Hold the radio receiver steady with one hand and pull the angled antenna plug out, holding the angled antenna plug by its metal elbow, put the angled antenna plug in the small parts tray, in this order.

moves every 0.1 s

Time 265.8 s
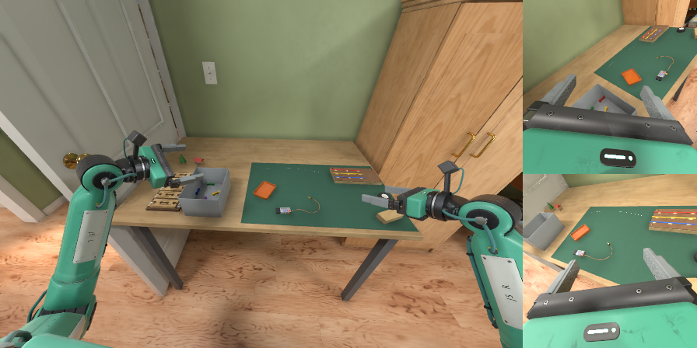C538 R587600349452544576587514547110e630639241 L448582365564531570557542429110e383639280

R500499499500500500460 L500499499500500500460
R495500499499501499460 L505502499499501501460
R489503500496502498460 L512506500497502502460
R479507500493503497460 L522512502495504503460
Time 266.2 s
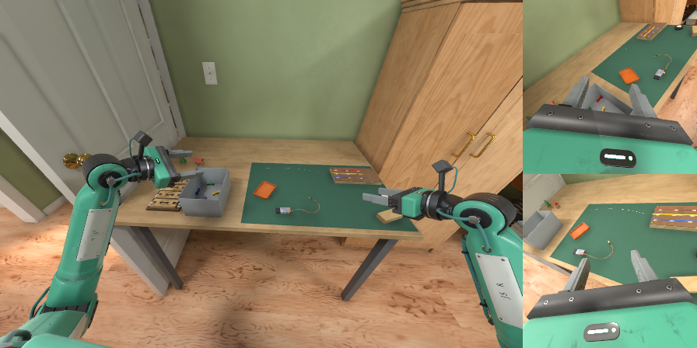C537 R581599348455548575589514544060e626636241 L449582365565534567554541427059e379637282

R470510501489504496460 L533518503493506504477
R463512501487505494474 L541523503491508506500e515496524
R459514501486506493500 L544526503490509507500e520496527
R458516501485507493500 L545527503489509506500e523497527
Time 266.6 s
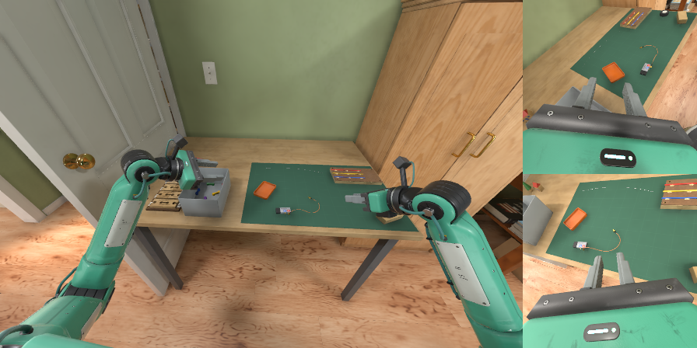C538 R568607350465565568593514535024e627636255 L469594367568548555542535416046e388637290

R458517501484507493500 L545528502489509506500e524497526
R458517502484506494500 L545529502489509507500e527497525
R458518503485506494500e481484544 L544529502489510507500e529497523
R459520503485506493500e492471542 L543530501489510506500e530498521
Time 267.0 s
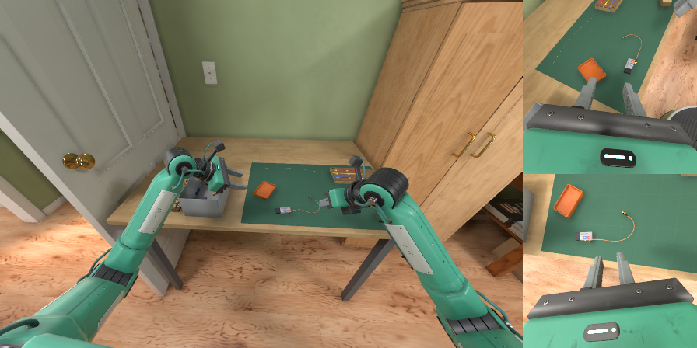C538 R550614351478581554597511523024e617632274 L487607369569562536528524407046e399636300

R462522504485506493500e495466542 L543531501489509506500e530498519
R464524505484506494500e491466540 L541532501490509507500e531498518
R466526506484506494500e488466538 L539534501490509507500
R471527507486506494500e486469533 L535533500490508506500
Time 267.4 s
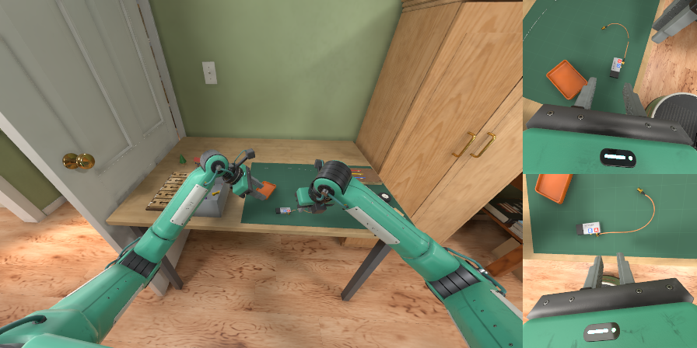C538 R535625354491593536599505512024e614618291 L504621369566573517514511402046e412635308

R477527507488505495500e487474526 L530531499491507505500
R484525507489504496500e487483519 L523527498493506504500
R491522506491504497500e488490513 L518523498494505504500
R495517505494503498500e493492508 L512518498496503503500
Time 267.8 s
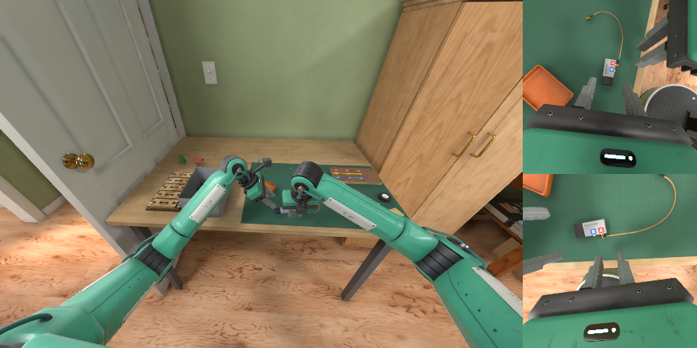C538 R530636357499598522600500505024e608610299 L513633369562579504505501400046e421635311

R498512505e499492505 L508513499
R499507503e501496502 L504508499
Re501499500 L502503499500500500500
hold
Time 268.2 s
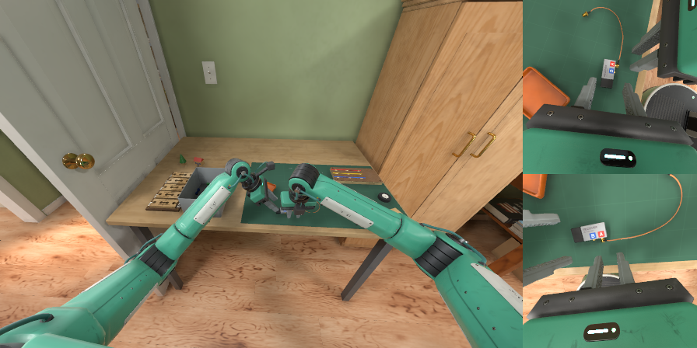C538 R529638358499598521600500504024e608608301 L515636369561579503505500400046e423636310

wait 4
R499498498 L499498499
hold
hold
hold
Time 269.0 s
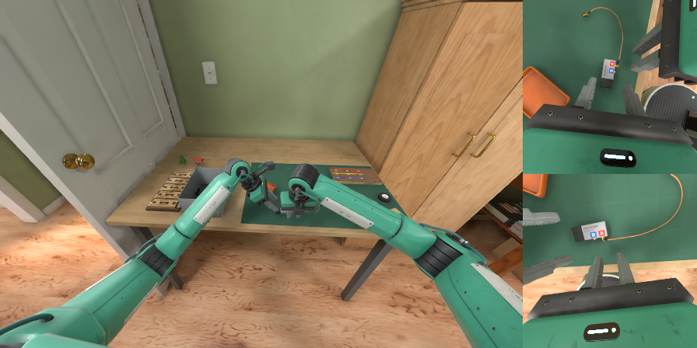C538 R529638358499598521600500504024e608608301 L515636369561579503505500400046e422636310

L503507500
L506514501
L507518501500499500500
L507517501
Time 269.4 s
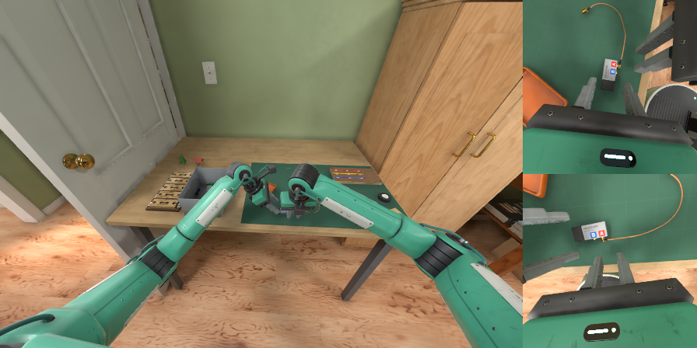C538 R529638358499598521600500504024e608608301 L516641370561579503505500400046e423637309

L505514500
L504510499
hold
hold
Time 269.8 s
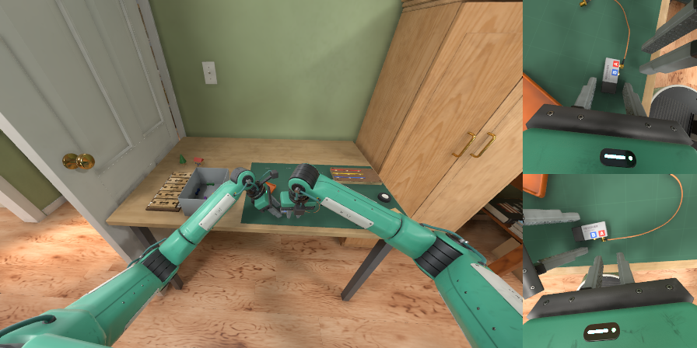C538 R529638358499598521600500504024e608608301 L518646370561579503506500400046e424639308

L500499500
hold
R500500500 L500499499500500500460
R499504502 L500499499500500500460
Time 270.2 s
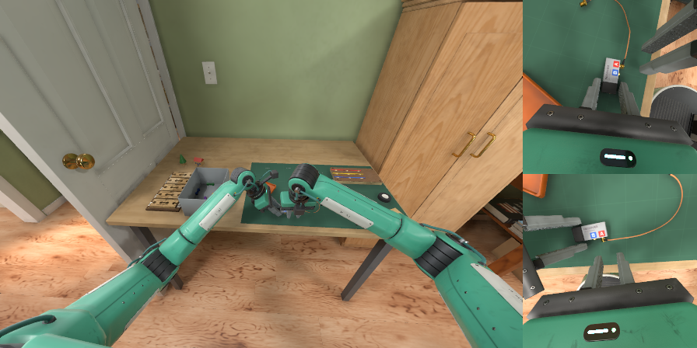C538 R529639359499598521600500504024e608608301 L518646370561579503506500400024e424639308

R497509504 L500499499500500500468
R496511505
R497510507
R497507507
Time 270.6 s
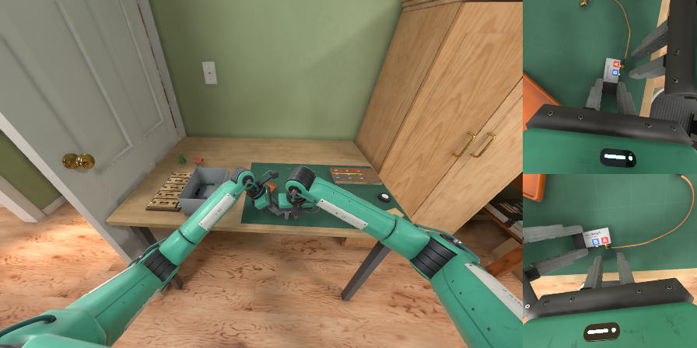C538 R528643361499598521600500504024e606609301 L518646370561579503506500400024e424639308

R498505507
R499503506
R500502505500499500500
hold
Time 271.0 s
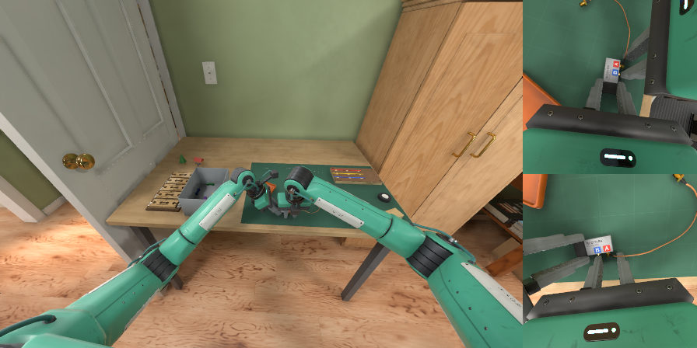C538 R527645364499598521600500505024e605609302 L518646370561579503506500400024e424639308

hold
hold
R500499500500500500476
R499499500
R499499499
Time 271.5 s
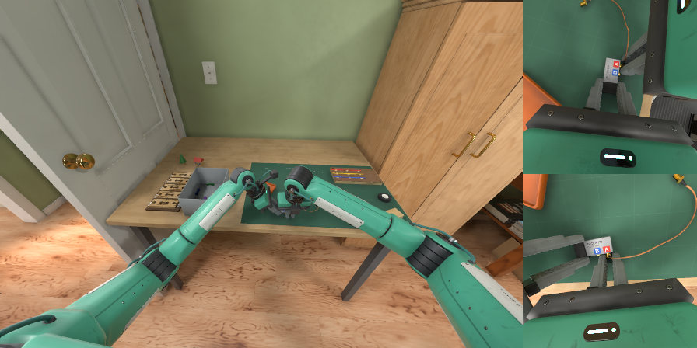C538 R527645364499598520600500505006e604609302 L518646370561579504506500400024e424639308

hold
hold
hold
hold
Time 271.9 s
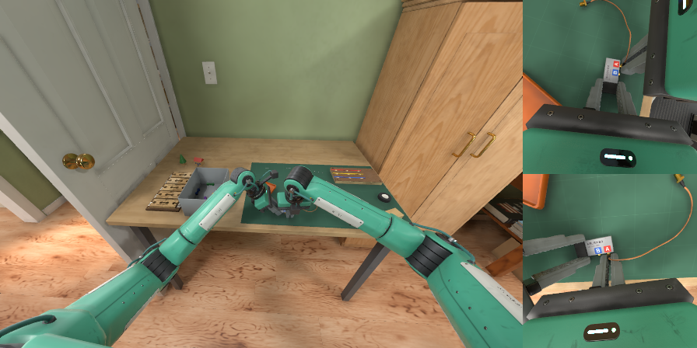C538 R527645364499598521600500505005e604609302 L518646370561579503506500400024e424639308

hold
R500500498
R500500496
R500499494
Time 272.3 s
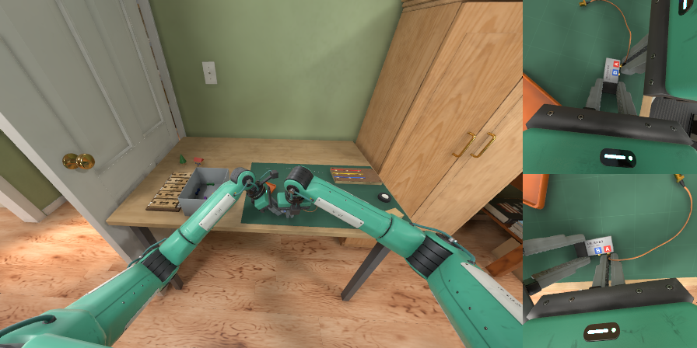C538 R527645364499598521600500505005e605609302 L518646370561579503505500400024e424639308

R500499492
R500499491
R500499491
R501499492 L500499500
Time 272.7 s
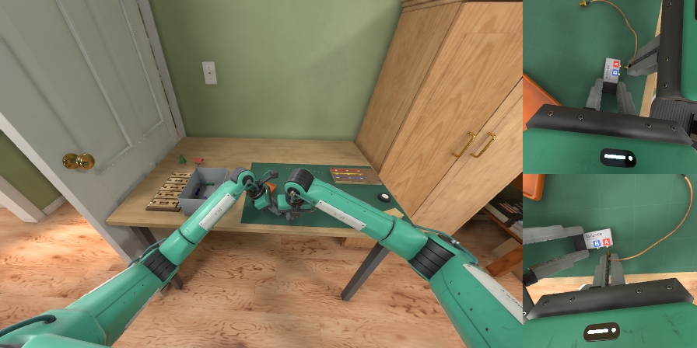C538 R527645361499598521600500505005e606610301 L518646370561579503506500400024e424638308

R501498492
R501496494
R500494495
hold
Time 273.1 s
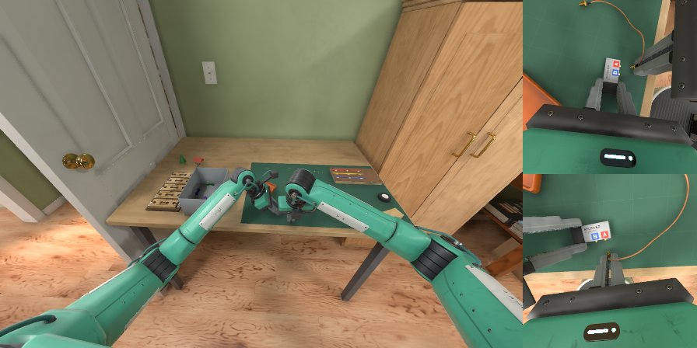C538 R527644359499598521600500505005e607610300 L518646370561579503506500400024e424638308

hold
hold
hold
R500496499501501500500 L500499499500500500522
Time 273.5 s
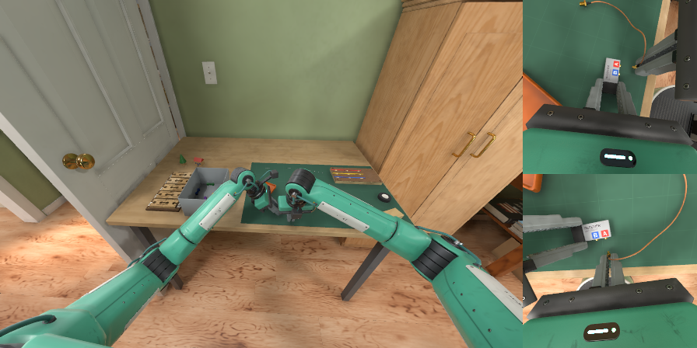C538 R527643358499598520600500505005e607610300 L518646370561579503506500400024e424638308

R499493500501502500500 L499498499
R499491502500503500500 L497492498
R497490503500504500500 L492484497
R496489505501505500500 L484476495e491496502
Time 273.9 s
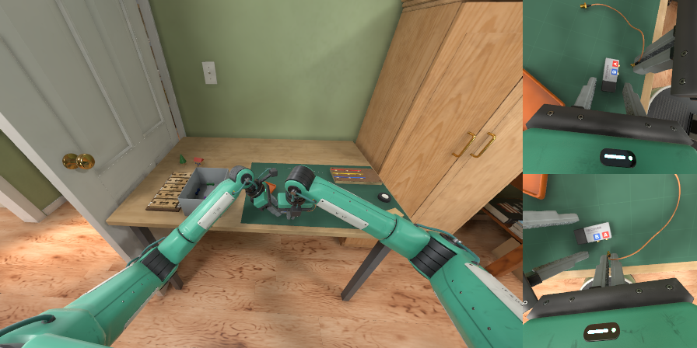C538 R527640359500598521600500501005e605609301 L517643370561579503506500400046e423638309

R494489508501506500500 L475471492e485496501
R493489511501507500500 L466471488e477496498
R491490513501508499500 L461473486500500500500
R489490516501508499500 L457476484
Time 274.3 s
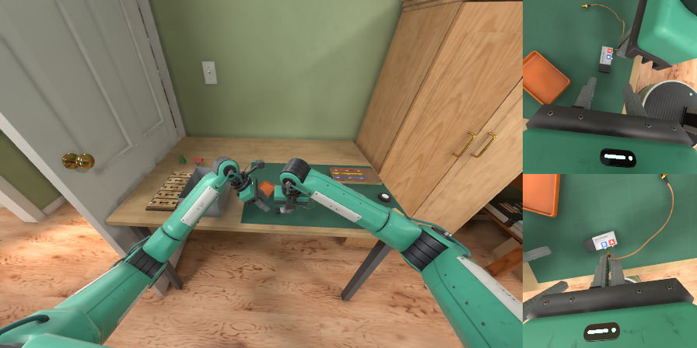C538 R524636364502598522600500491005e601606305 L504631366561579504506500400046e414636308

R487491519501509500500 L456479483
R486492521501510500500 L455482482500500500500
R486493523502511499500 L455484482e468497484
R484494525502513499500 L455485482e469497483
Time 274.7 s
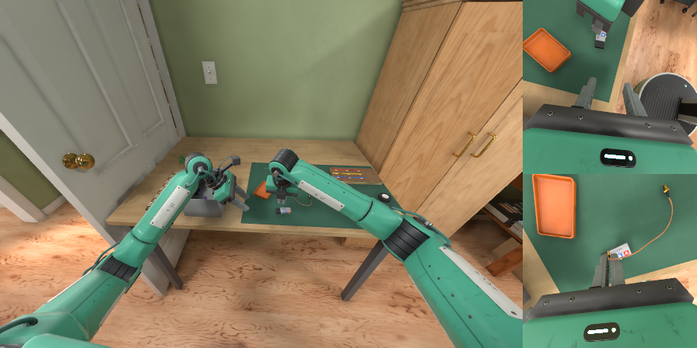C537 R517628376506597522597499477005e590598313 L485618362562579504506500400046e398629305

R483497527502514500500 L456487482e468495482
R482499530502514500500 L459489483e469494482
R482501532502514499500 L464491485e466488483
R481504532502515499500 L471492488e465482486
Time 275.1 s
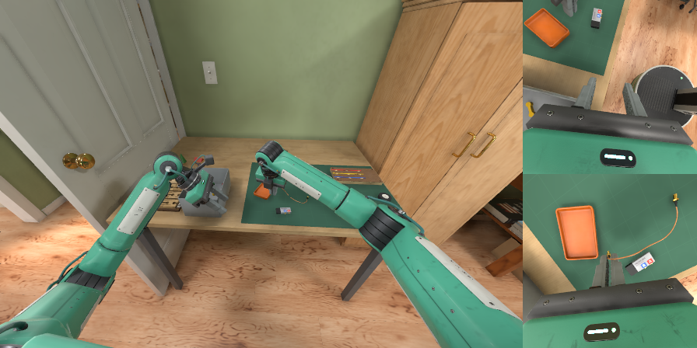C537 R510628388511597522591499458005e575594318 L468614355562579504506500400046e385626297

R482507530503515500500 L477493490e472484488
R485511526503512500500 L484495492
R490514521502509500500 L490497494
R494515515501506500500 L495498497
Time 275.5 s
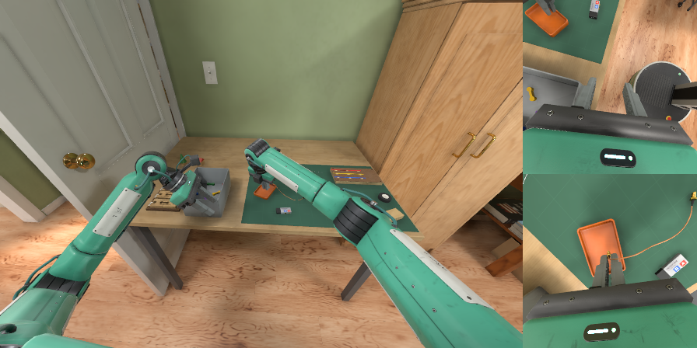C537 R503632400516596522582499442005e560590320 L460612352562579504506500400046e376622293

R496515509
R499513505501500500500
R500510501
R501505500
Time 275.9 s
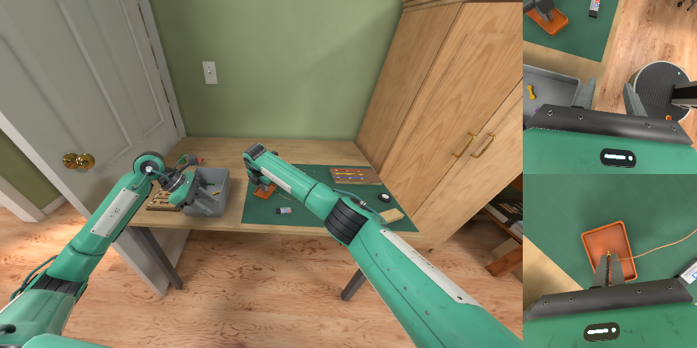C537 R502638403517596522580500440005e555590320 L460612352562579504506500400046e376621293

hold
hold
hold
hold
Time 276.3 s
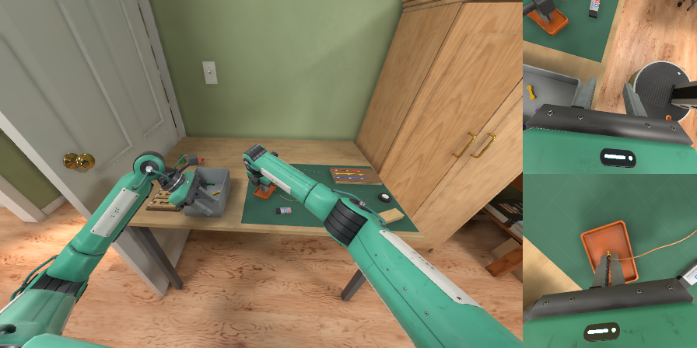C537 R502639403517596522580500440005e555590320 L460612352562579503506500400046e376621293

hold
R502498498
L502499498
hold
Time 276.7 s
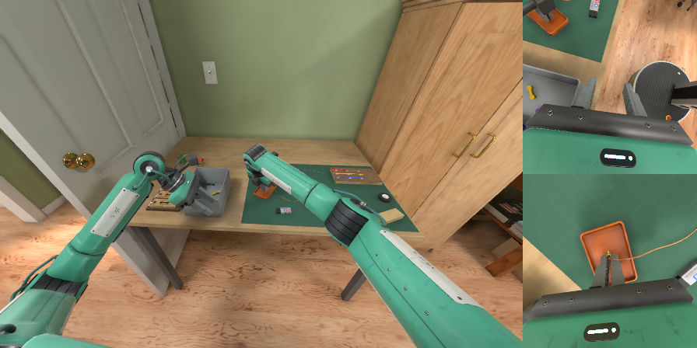C537 R502638403517596522580500440005e555591320 L460612352562579503506500400046e376621293

hold
hold
R501499499500500500511
hold
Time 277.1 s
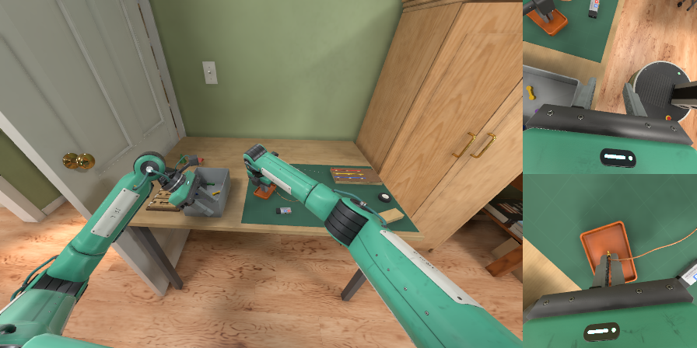C537 R502638403517596522580500440008e555590320 L460612352562579503506500400046e376621293

hold
hold
hold
hold
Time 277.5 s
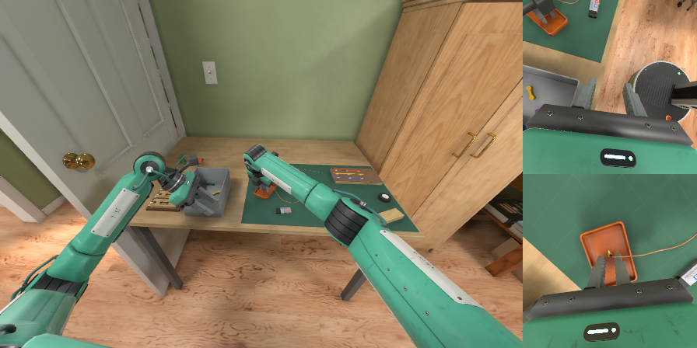C537 R502638403517596522580500440016e555590320 L460612352562579503506500400046e376621293

hold
hold
hold
hold
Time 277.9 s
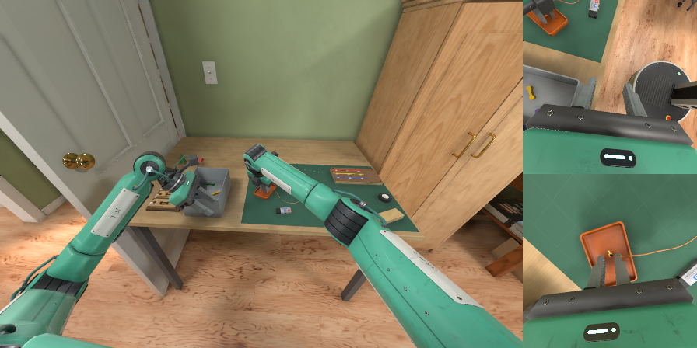C537 R502638403517596522580500440016e555590320 L460612352562579503506500400046e376621293

hold
hold
hold
hold
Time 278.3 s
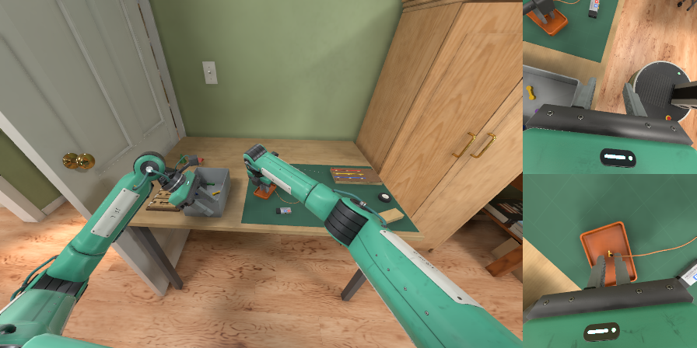C537 R502638403517596522580500440016e555590320 L460612352562579503506500400046e376621293

hold
hold
hold
hold
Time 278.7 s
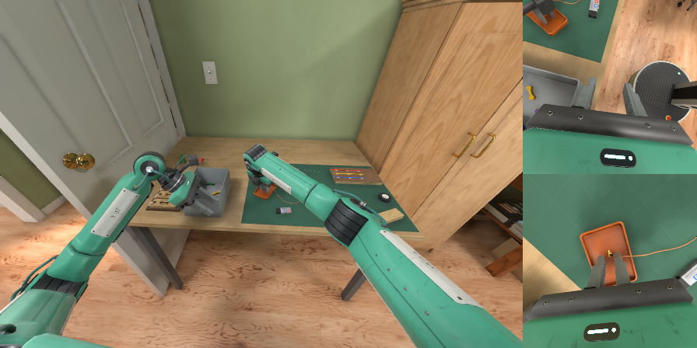C537 R502638403517596522580500440016e555590320 L460612352562579503506500400046e376621293

hold
R499494497
R496489495
R494482493
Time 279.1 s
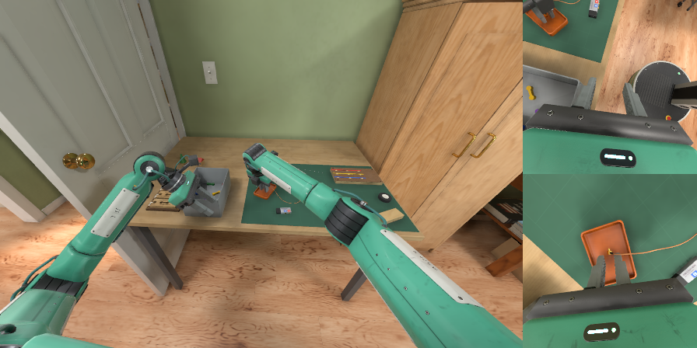C537 R502636402517596522580500440016e555590320 L460612352562579503506500400046e376621293

R491477490
R489471486
R488467483
R488466482e503482504
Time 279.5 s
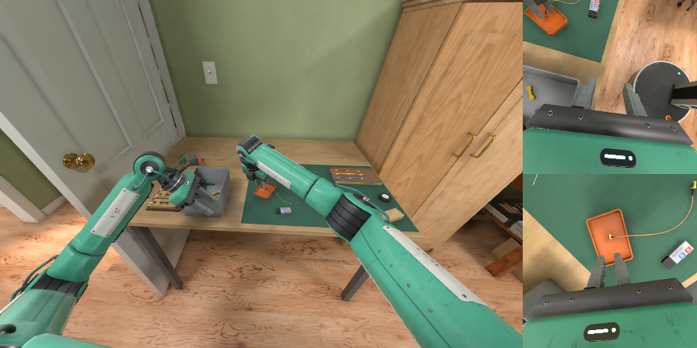C537 R497626397517596522580500440016e556586321 L460612352562579503506500400046e376621293

R489469482
R491473484
R493479486e500488502
R495484489e501488502
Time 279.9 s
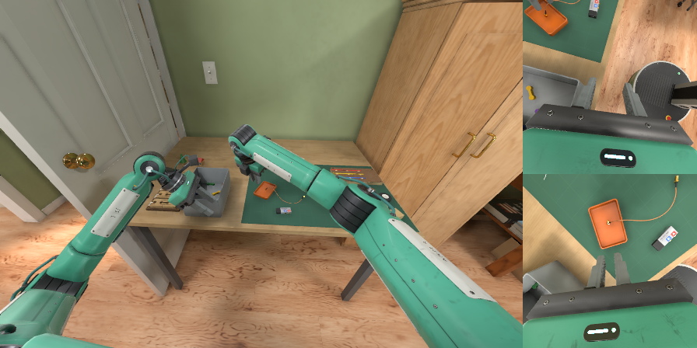C537 R493615391517596522580500440016e557580323 L460612352562579503506500400046e376621293

R498489492e501489502
R499494495
R500497498
hold
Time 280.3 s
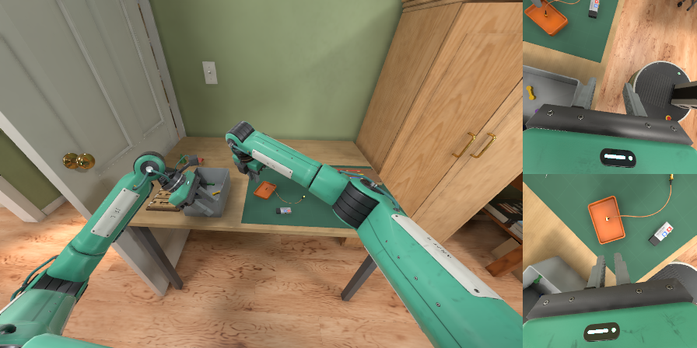C537 R492612389517596522580500440016e558578323 L460612352562579503506500400046e376621293

hold
hold
hold
hold
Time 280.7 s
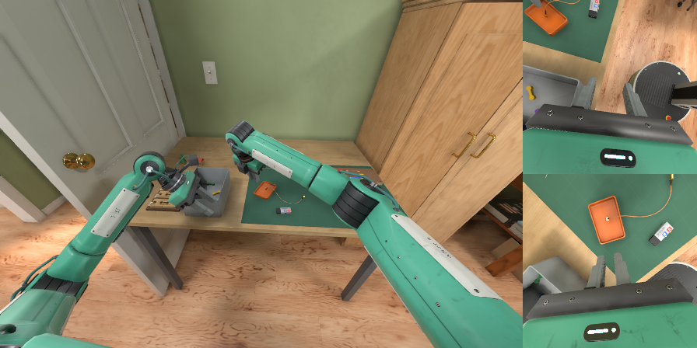C537 R492612389517596522580500440016e558577323 L460612352562579503506500400046e376621293

hold
hold
hold
hold
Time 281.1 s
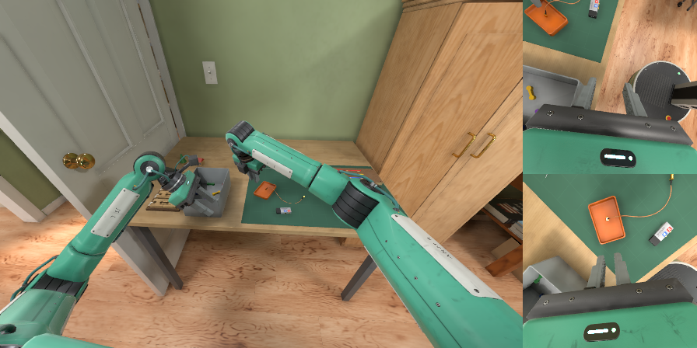C537 R492612389517596522580500440016e558577323 L460612352562579503506500400046e376621293

done
